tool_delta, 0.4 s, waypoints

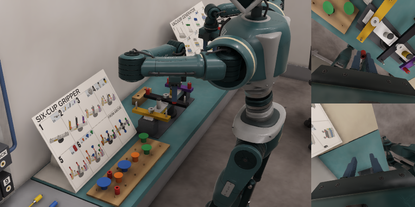R 260 855 1947, 1 100 0, 79 0 -61, 39. L 72 858 1518, 0 100 -1, 4 1 100, 16. Base. Camera 1027, 0 50 86, 100 0 0

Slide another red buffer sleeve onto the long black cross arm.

R500500500 L456595503499499494484
